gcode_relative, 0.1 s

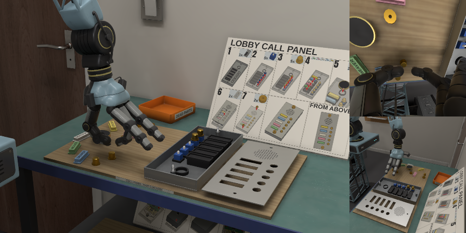R 523 -101 51, 0 -17 -99, -2 -99 17, 16, tips 0 -21 157, 30 124 157, 0 18 160, -30 124 157. Camera -432 -747 557, 84 41 -35, 44 -90 1

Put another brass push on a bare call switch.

G91 G1 X0.0 Y0.0 Z0.0 A0.0 B0.0 C0.0 S16.6
